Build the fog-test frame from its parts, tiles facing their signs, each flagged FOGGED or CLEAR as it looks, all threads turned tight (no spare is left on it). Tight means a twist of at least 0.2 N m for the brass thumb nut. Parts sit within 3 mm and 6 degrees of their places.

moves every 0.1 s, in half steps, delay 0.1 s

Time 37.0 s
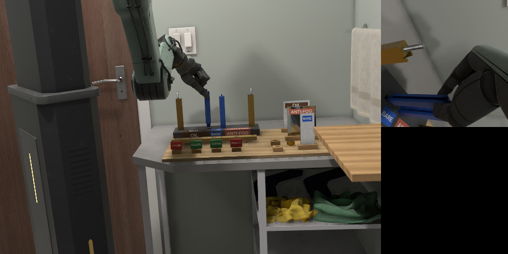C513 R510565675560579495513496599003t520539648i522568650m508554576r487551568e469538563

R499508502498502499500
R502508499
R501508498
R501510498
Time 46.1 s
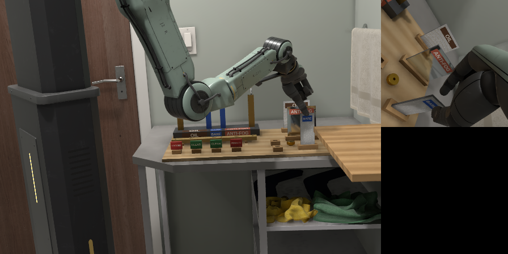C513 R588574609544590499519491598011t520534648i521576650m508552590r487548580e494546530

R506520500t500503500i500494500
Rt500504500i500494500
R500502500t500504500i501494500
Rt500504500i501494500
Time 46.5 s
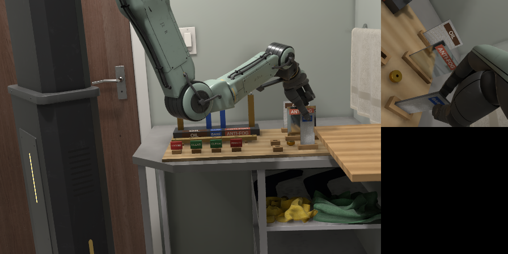C513 R589578609544590499520491598004t520538649i521569651m508552590r487548580e494546530

Rt500504500i501494500
Rt499504500
Rt499504500
Rt499500500i500498499
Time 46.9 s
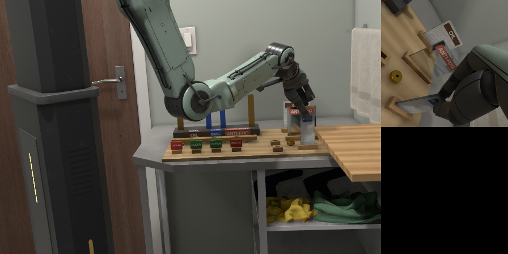C513 R589578609544590499519491598000t520542649i523562650m508552590r487548580e494546530

Rt501505498i501494498m500500499r500500499
Rt501510497i501490497m500500496r500500497
Rt502515495i502490496r500500496
Rm500500496
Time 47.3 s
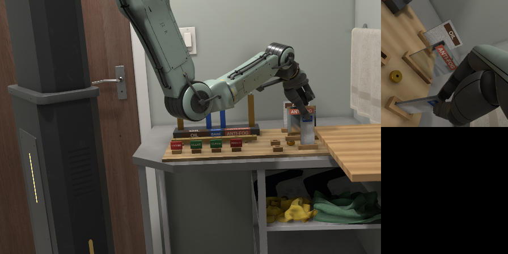C513 R589578609544590499519491598000t519541649i523559650m508552587r487548578e494546530

Rt502515495i502487495m500500496r500500496
Rt502514496m500500496
Rm500500496r500500497
R500494500m500500496r500501497
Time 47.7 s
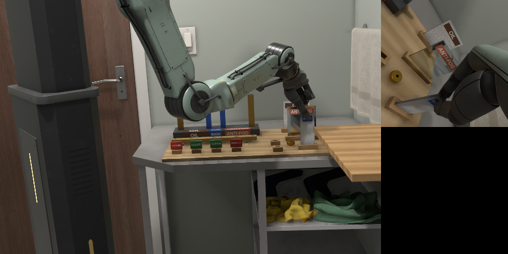C513 R589578609544590499519491598000t519543648i523561650m508552582r487548573e494546530

R499480502
R499464504m500500497r500501497
R498452506m500501497r500501497
R493446511
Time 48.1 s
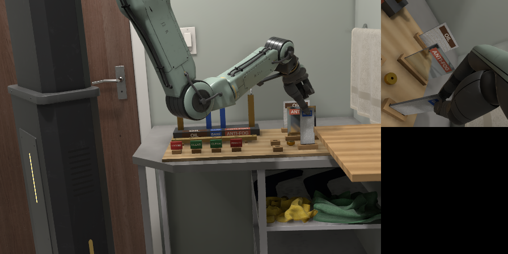C513 R589571610544590499519491598000t519543648i523561650m508553578r487549569e496546532

R482442520
R470440533500500500500m500501499r500502499
R454438546502500501500
R442438553502500501500
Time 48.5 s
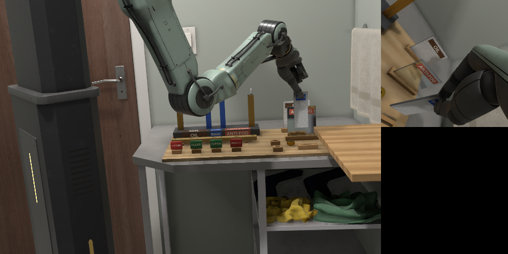C513 R584559615544590500519491598000t519543648i523561650m508554576r487551568e497545535

R437440557502500499500
R434444559
R432448560502500501500
R432448560
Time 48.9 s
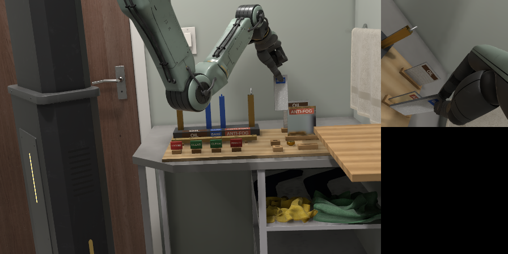C513 R569546628545589501519489597000t519543648i523561650m508554576r487552567e495543542

R432450560
R430452560502500501500
R429456562504500501500
R427462563
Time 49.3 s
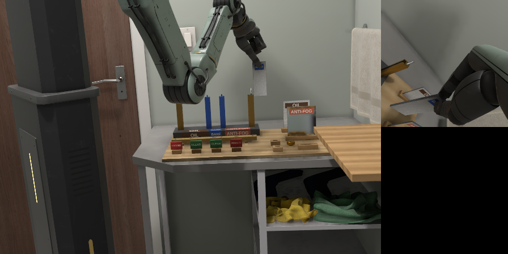C513 R552534644545589503520487597000t519543648i523561650m508554576r487552567e491539554

R425468563502498501500
R424474566
R424484566504500501500
R422492568
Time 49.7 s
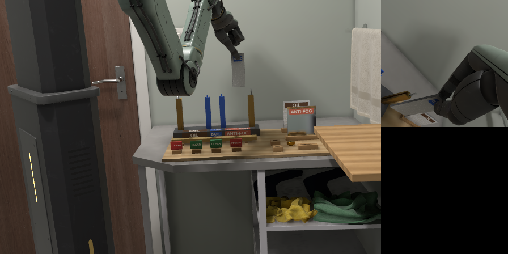C513 R537528656545589504519486597000t519543648i523561650m508554576r487552567e487536562

R424504566
R432514560502500501500
R446524547504500499500
R464530532
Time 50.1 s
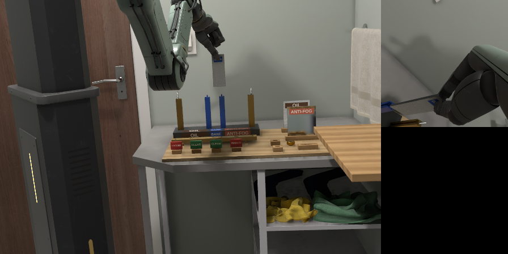C513 R519531672545589505520485597000t519543648i523561650m508554576r487552567e478532570

R484530514502498501500
R495522505
R500514500
hold
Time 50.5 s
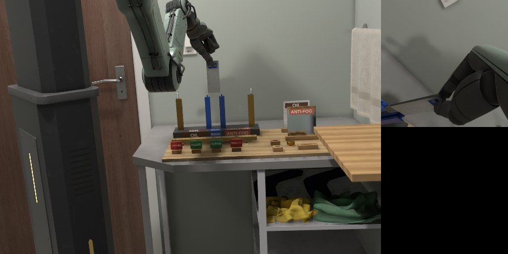C513 R517536674545589506519484597000t519543648i523561650m508554576r487552567e476533569

hold
R500500500
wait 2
R500500500498502499500t503514496i502487495
R499502504496504499500
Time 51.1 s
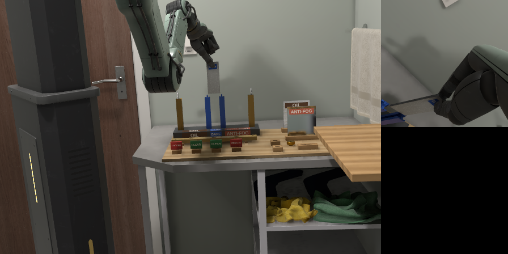C513 R517536674544589506520484597000t519543648i523561650m508554576r487552567e476533569

R500502506496504499500
R501504504
R501506502499502502500
R500508500
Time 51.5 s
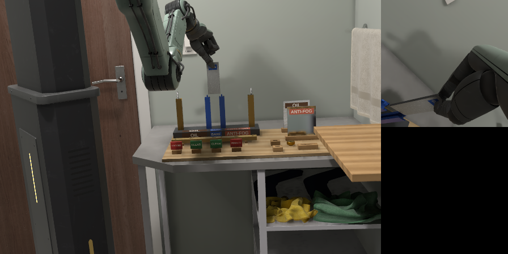C513 R517537675545589503522486597000t519544648i523561650m508554576r487552567e476532570

R500508500
R500508500
R500508500
R501510498
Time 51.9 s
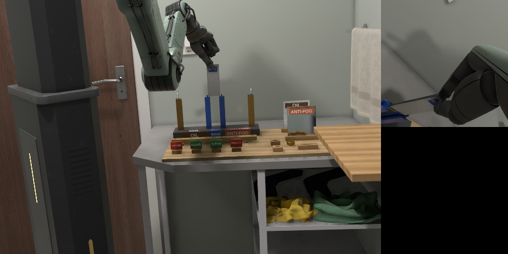C513 R517539675544590502522486597000t519544648i523561650m508554576r487552567e476533570

R501508498
R500508500
R500508500
hold
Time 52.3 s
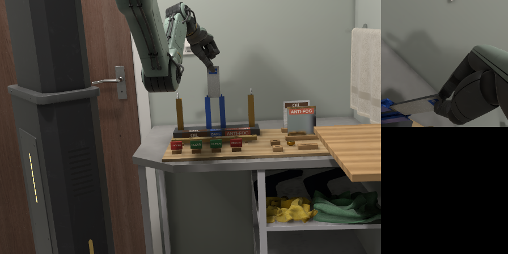C513 R517541675544590502522486596000t519544648i523561650m508554576r487552567e476533569

hold
hold
R500514500
R500530500
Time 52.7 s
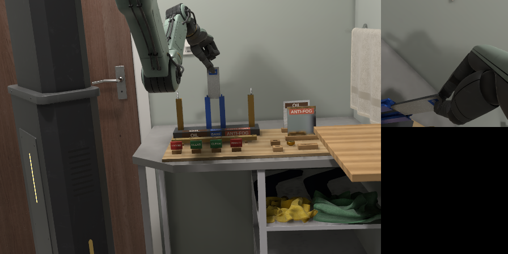C513 R517543675544590503522486596000t519544648i523561650m508554576r487552567e475534568

R501546498
R500556500
R500564500t504514496
R500568500
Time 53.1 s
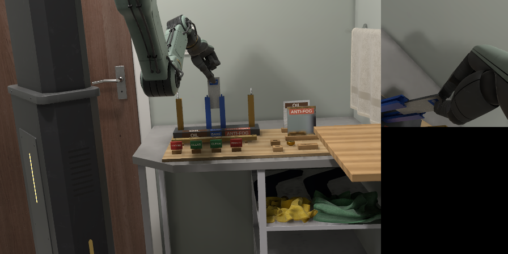C513 R517553675544590502522486596000t519544648i523561650m508554576r487552567e475536565

R500564500
R499558498
R498544499
R500528500
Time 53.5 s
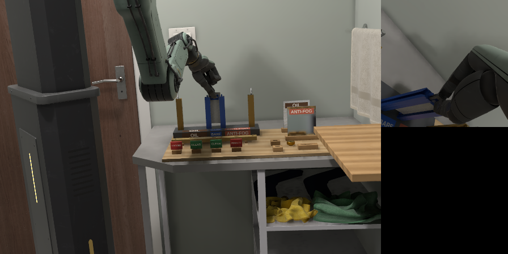C513 R517567675544590502522487597000t520544649i523561650m508554576r487552567e474538561

R500520500
R500516500
hold
R501502498
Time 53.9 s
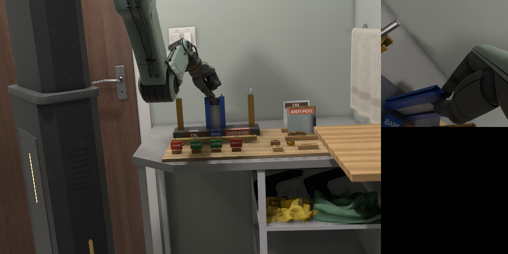C513 R517571675544590503522486596000t520544649i522561650m508554576r487552567e474539560

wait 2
Rt503511497i502490497
Rt501504499i501497499
Rt500499500i500501500
hold
Rt500499500
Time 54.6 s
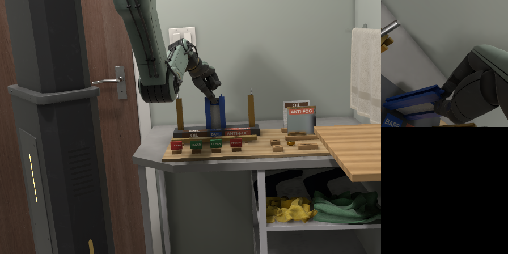C513 R517571675544590503522486596000t520543649i523563650m508554576r487552567e474539560

Rt501499500i500501500
Rt500497500i499503500
Rt501493499i499510499m500499504r500499503
Rt500493500i499511500m500500505r500499506
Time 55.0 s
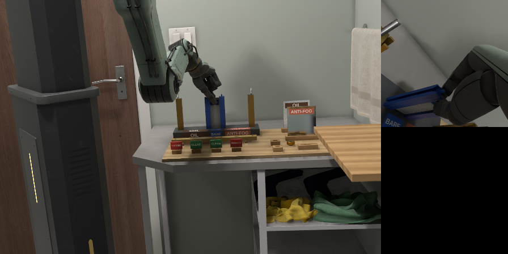C513 R517571675544590502522486597000t520541649i522564650m508554576r487552567e474539560

Rt500496500m500500506r500499506
Rt499500500m500497506r500499507
Rt500502500m500497506r500499506
Rt500503500m500499506r500498505
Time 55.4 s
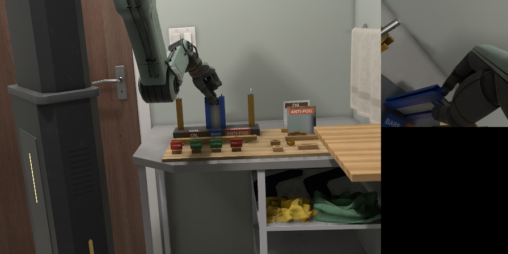C513 R517571675544590502522486597010t520535649i521574650m508553583r487550574e474539560

hold
hold
R496486501t500496500i499504500m500501502
R492470500t500492500i499507500
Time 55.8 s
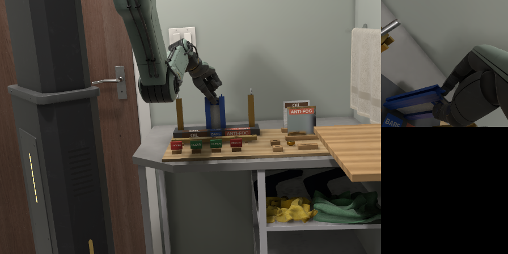C513 R517571675544590503522486597006t520538649i521575650m508552588r487548579e474539560

R488454497t500491500i499508500
R492444492i499506500
R513442481497500495500
R539446469496498493500
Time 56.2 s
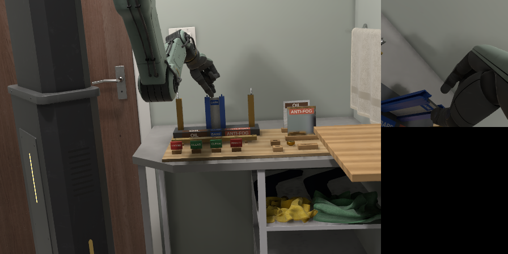C513 R515562674544590503522486596019t519530649i520583650m508553590r487548579e473539561

R565462460496498491500
R581480454496498491500
R588492451498500493500
R589498454498500493500
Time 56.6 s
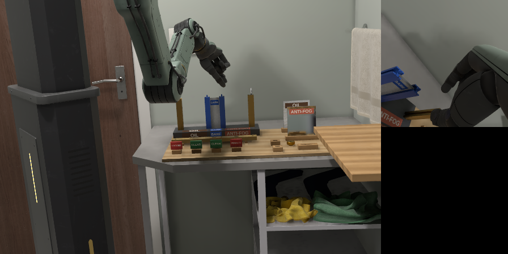C513 R529553665550586501520487597021t519529649i520584650m508553590r487548579e478540558

R589506454498500493500
R587512453498500493500
R589514456498498491500
R589516456496498491500
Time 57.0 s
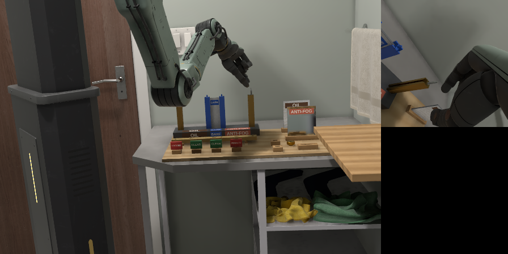C513 R549554655554584500519488597021t519529649i520584650m508553590r487548579e484542552

R589520456496498493500
R588524459498498491500
R585528461498500491500
R580532464496500491500
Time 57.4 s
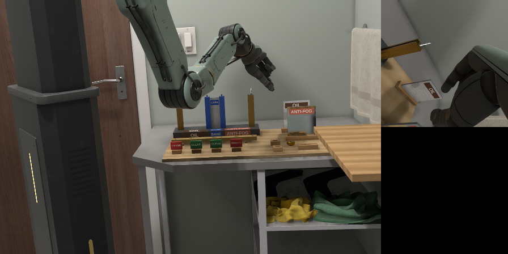C513 R571559644560580499516489598021t519529649i520584650m508553590r487548579e491542547

R567536475
R550540484499500496500
R531534492
R518524496
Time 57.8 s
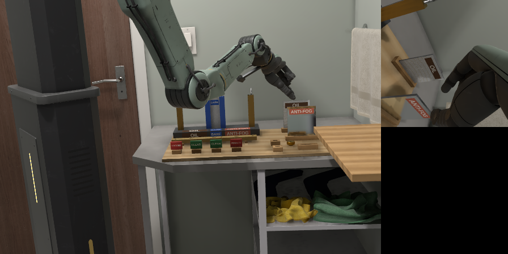C513 R584566639563578498516490598021t519529649i520584650m508553590r487548579e494542545

R506512500
R502504501
R500502500
hold
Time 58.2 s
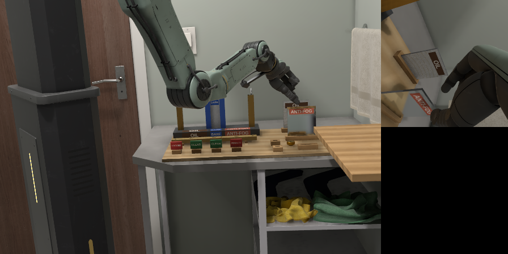C513 R587569639563577498516490598021t519529649i520584650m508553590r487548579e495542545

hold
R504510501t500504500i500496500
R510522501500498500500t500505500i500494500
R515528500t500505500
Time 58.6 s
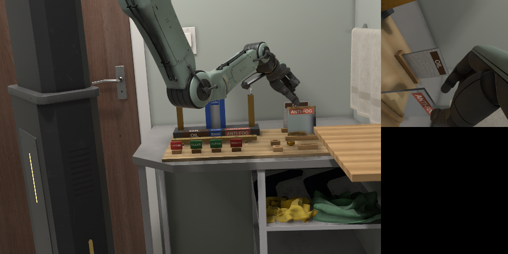C513 R588571639563577498515490598018t520530649i520582650m508553590r487548579e495542545

R516528500t500504500i501494500
R515524500t500504500i501494500
R511518499t500504500i501494500
R504510499t500504500i501494500
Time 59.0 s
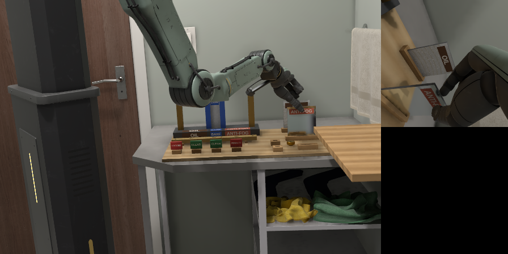C513 R591577639563577498515490598009t520536649i521574650m508553590r487548579e497541545

Rt500504500i501494500
R500500500t500504500i501494500
Rt499504500i500494500
Rt499504500i500494500
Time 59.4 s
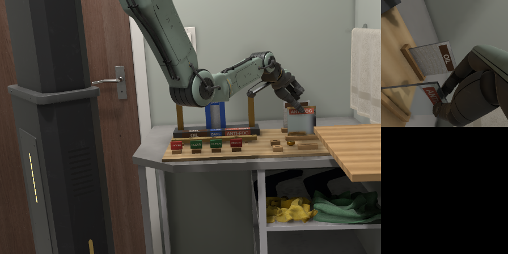C513 R591578639563577499515490598000t520541649i522567651m508553590r487548579e497541545

Rt500504500
Rt500505500
Rt500502499i500497499
Rt501506498i502492497m500500498r500500499
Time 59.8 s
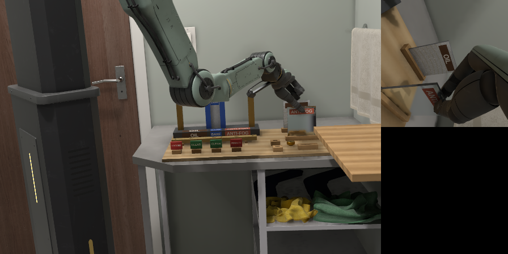C513 R591578639563577499515490598000t519544649i522564651m508553590r487548579e497541545

Rt501510496i502487495m500499496r500500496
Rt501512496i502487495
Rt501512496m500500496r500500496
Rm500500496r500500497
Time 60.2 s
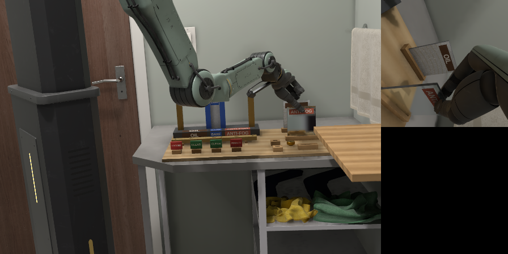C513 R591578639563577499515490598000t519544648i522562650m508552586r487548576e497541545

Rm500500496r500500497
R500496500m500500496r500501497
R499484502m500500496r500501497
R499470502
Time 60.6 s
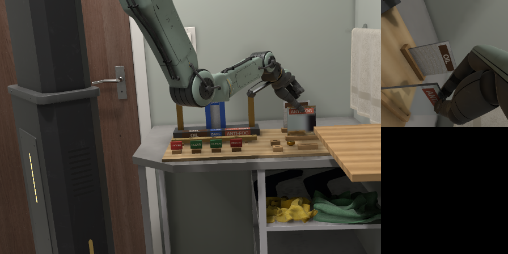C513 R591577639563577499515490598000t519545648i522562650m508552581r487549572e497541545

R498456501m500500496r500501497
R493448502
R483442502
R469438500m500502499r500502498
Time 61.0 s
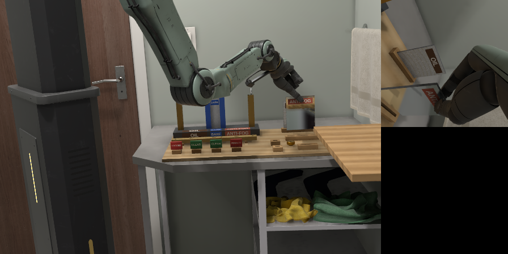C513 R590567640564577499515489598000t519545648i522562650m508552577r487550569e497540546

R448434502502500501500
R430434506
R420438514502500501500
R416444519
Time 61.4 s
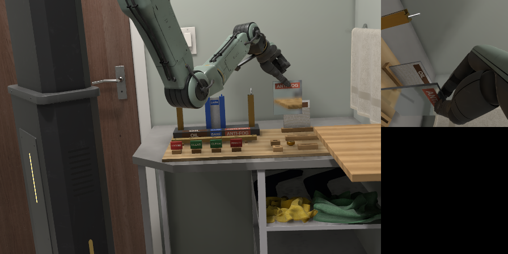C513 R577553641564577500514488598000t519545648i522562650m508554576r487552567e493542546

R413452524502502501500
R410456527
R409460529502500501500
R411462532
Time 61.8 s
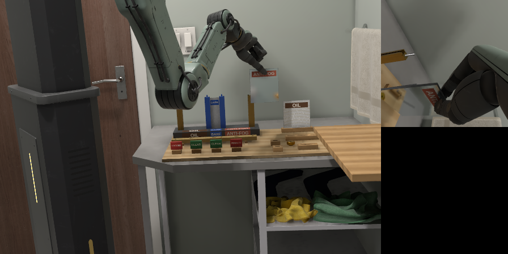C513 R558542646564577501515486598000t519545648i522562650m508554576r487552567e487543549

R410462536
R412464541502500501500
R423468548502500499500
R438472554502500499500
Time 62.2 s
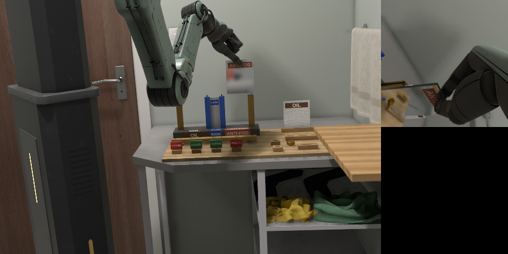C513 R538534654564577503515484598000t519545648i522562650m508554576r487552567e480541554

R467480560504500501500
R498492562
R523508554502500501500
R533522540
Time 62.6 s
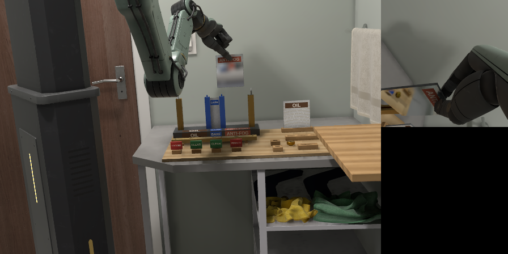C513 R534531669564577503515483597000t519545648i522562650m508554576r487552567e479535566

R525526521502498501500
R511524507
R504516501
R502506501
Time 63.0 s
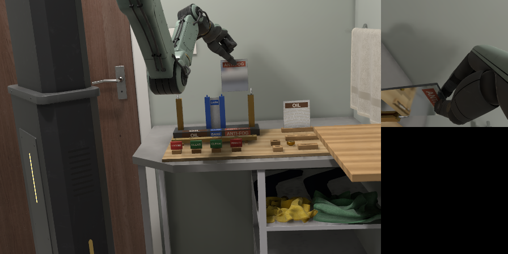C513 R537536672564577504515482597000t519545648i522562650m508554576r487552567e480535566

hold
R500502500
hold
hold
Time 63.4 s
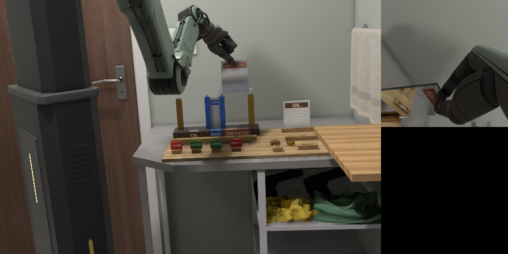C513 R537537672564577505515482597000t519545648i522562650m508554576r487552567e480535566

hold
R502502501501504498500
R503506503
R501508502500502500500
R500508500500502500500
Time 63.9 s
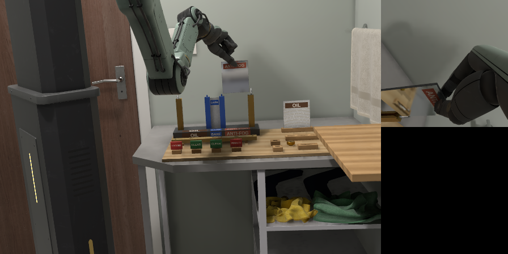C513 R537537672564576504516482597000t519545648i522562650m508554576r487552567e480535566

R500508500
R500510500
R500510500
R500510500
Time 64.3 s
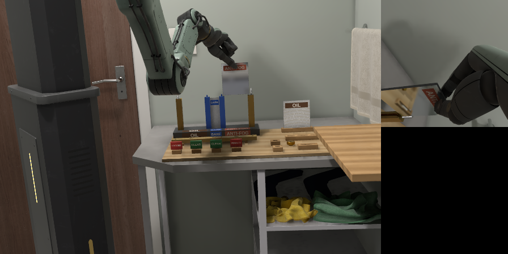C513 R537540673564576503517482597000t519545648i522562650m508554576r487552567e479535565

R500510500
R499508498t503512496
R499504498
hold
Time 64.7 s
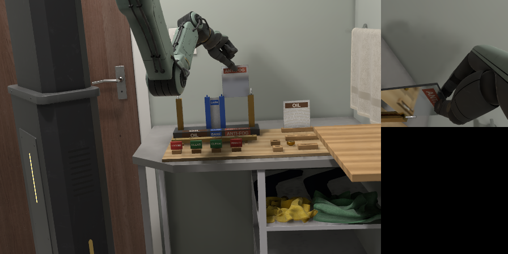C513 R537542672564576503517482597000t519545648i522562650m508554576r487552567e479536564

hold
R500514500
R500530500
R500546500
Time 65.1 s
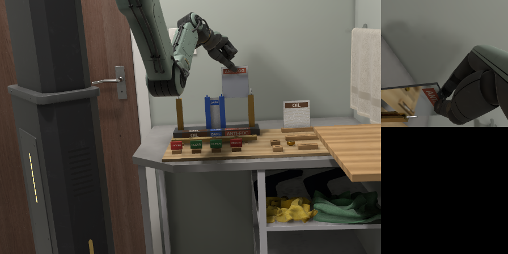C513 R537543672564576503517482597000t520545648i522562650m508554576r487552567e479536564

R500556500
R500564500
R500566500
R500564500
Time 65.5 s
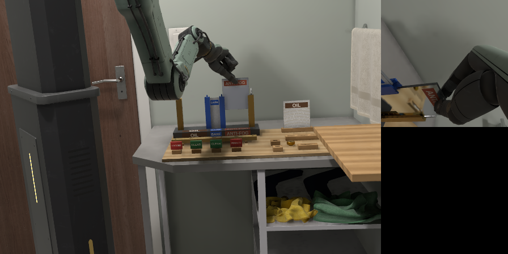C513 R537555673564576503517482597000t520545648i522562650m508554576r487552567e478538561

R500558500
R501544498
R500528500
R500520500
